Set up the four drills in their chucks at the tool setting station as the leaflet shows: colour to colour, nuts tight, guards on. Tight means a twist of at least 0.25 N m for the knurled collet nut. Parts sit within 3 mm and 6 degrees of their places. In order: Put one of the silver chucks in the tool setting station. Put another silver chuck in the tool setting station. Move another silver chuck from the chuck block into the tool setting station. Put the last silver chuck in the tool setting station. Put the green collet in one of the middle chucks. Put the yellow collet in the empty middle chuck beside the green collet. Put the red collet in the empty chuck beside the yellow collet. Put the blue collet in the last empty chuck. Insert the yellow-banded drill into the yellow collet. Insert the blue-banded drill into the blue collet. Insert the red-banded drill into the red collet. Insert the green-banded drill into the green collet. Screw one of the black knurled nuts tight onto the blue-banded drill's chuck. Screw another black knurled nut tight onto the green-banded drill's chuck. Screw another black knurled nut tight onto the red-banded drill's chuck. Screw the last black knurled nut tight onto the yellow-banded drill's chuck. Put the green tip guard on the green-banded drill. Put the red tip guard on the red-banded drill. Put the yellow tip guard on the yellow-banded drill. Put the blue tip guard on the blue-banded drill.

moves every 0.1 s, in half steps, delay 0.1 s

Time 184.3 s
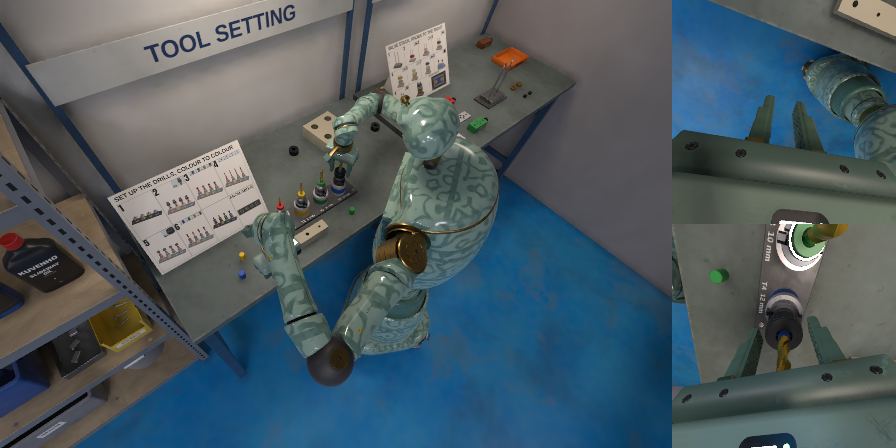C557 R520738466500600500410500543056e556700525 L475709346500600500573500569024e507673283

R502464500
R500446500
R502436500
R502432500e490442502
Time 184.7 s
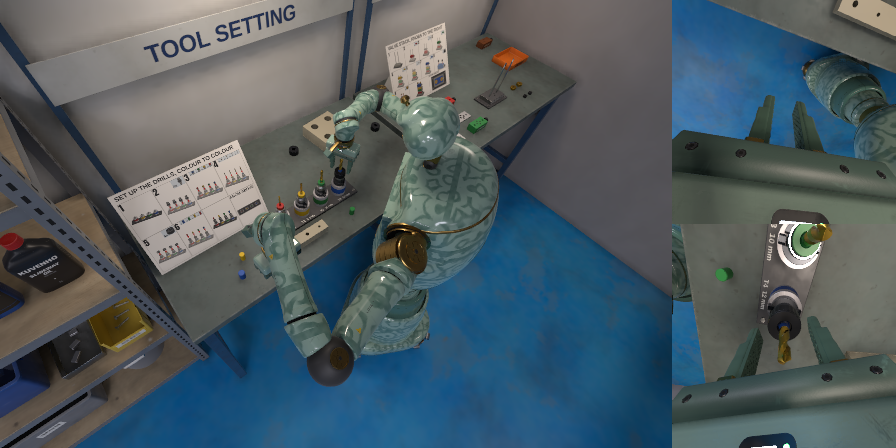C557 R520731466500600500410500543056e555696526 L475709346500600500573500569024e507673283

R497432505500496500510
R479442525500472500500
R459456547500444500500
R439478570500420500500
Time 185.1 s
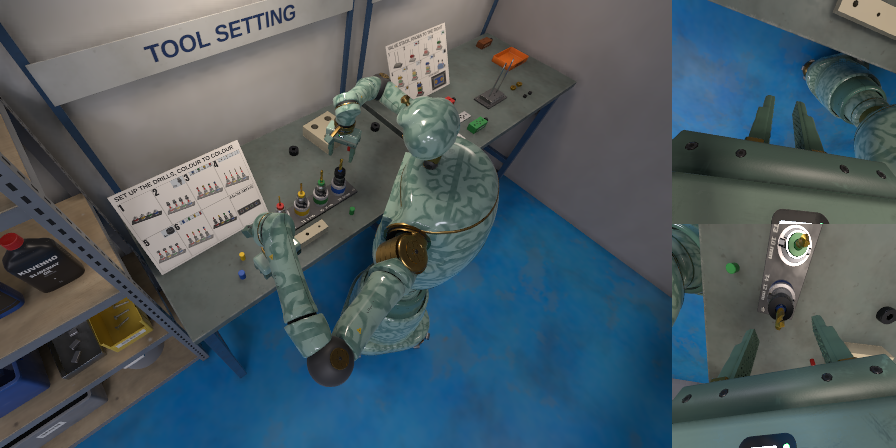C557 R518717468500600500406499535066e554684526 L475709346500600500573500569024e507673283

R428494584502406500500
R426504587502400502500
R429510582500396502500
R432516577500396502500
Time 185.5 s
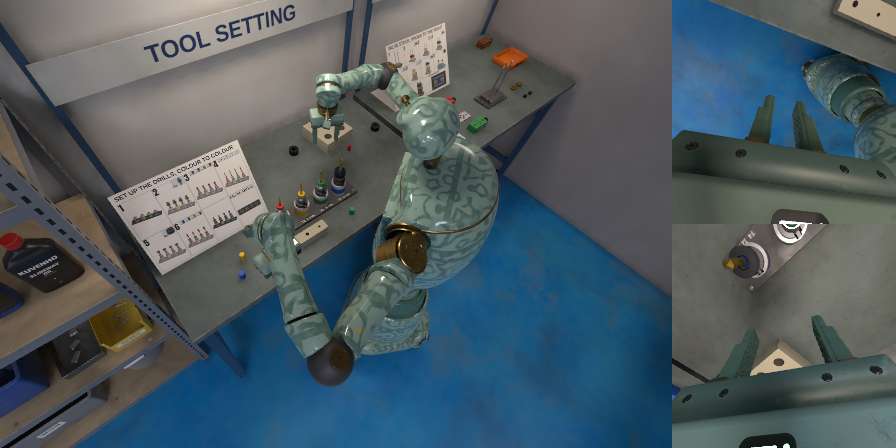C557 R504715485500600500405500468066e558675528 L475709346500600500573500569024e507673283

R434522577502396502500
R438532574502396502500
R439540570502396502500
R442552565502396502500
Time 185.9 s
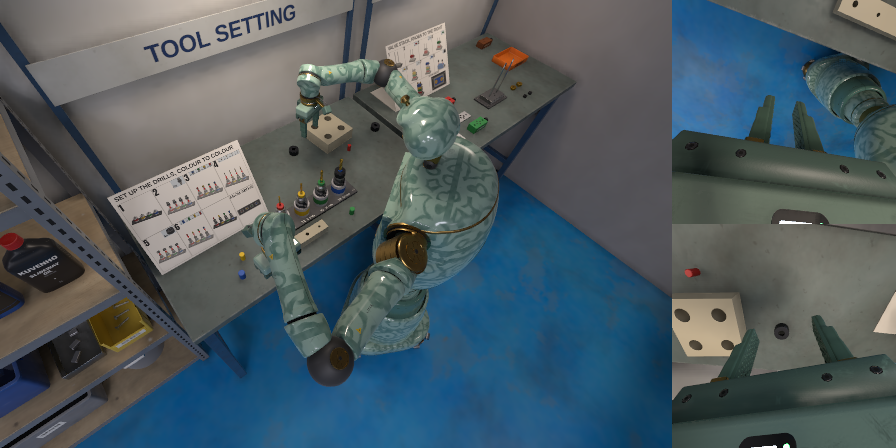C557 R489720501500600499457500410066e556672526 L475709346500600500573500569024e507673283

R447564560502396502500
R454580552502396502500
R460594545502398502500
R472600530500408502500
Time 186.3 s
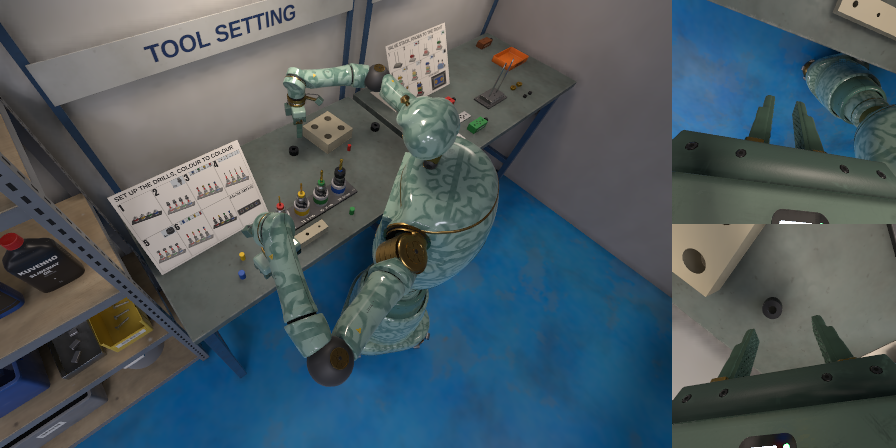C557 R477733514501600500534499406066e548676522 L475709346500600500573500569024e507673283

R483596518500422502500
R494576509502446502500
R500552502502468502500
R502528498
